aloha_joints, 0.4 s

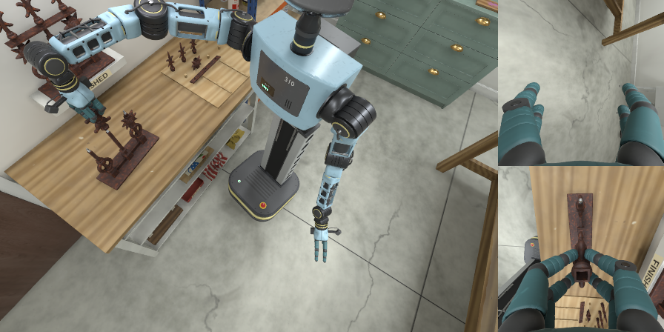R joints 107 39 -109 48 105 -93 79, 598 -377 1158, -1 -1 -100, 31 -95 1, 6, tips 19 -10 130, 19 12 131, -19 12 130, -19 -10 130. L joints -19 4 29 48 58 12 130, 196 516 618, 41 59 -70, 69 30 66, 112, tips 19 66 131, 19 -66 131, -19 -66 131, -19 66 131. Torso joints 812. Base. Camera 596 302 1827, -34 -26 -90, -72 69 7
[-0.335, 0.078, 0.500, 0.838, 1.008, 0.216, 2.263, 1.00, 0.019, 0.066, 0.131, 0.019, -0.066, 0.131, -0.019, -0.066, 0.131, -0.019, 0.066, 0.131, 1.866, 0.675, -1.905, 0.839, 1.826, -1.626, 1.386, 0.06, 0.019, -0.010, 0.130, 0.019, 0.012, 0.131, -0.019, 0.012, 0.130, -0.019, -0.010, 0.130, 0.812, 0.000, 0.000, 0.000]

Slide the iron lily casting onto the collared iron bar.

[-0.335, 0.080, 0.498, 0.836, 1.008, 0.217, 2.265, 1.00, 0.019, 0.066, 0.131, 0.019, -0.066, 0.131, -0.019, -0.066, 0.131, -0.019, 0.066, 0.131, 1.852, 0.694, -1.910, 0.882, 1.806, -1.591, 1.399, 0.00, 0.018, 0.014, 0.116, 0.019, -0.027, 0.103, -0.018, -0.025, 0.103, -0.019, 0.026, 0.103, 0.812, 0.000, 0.000, 0.000]
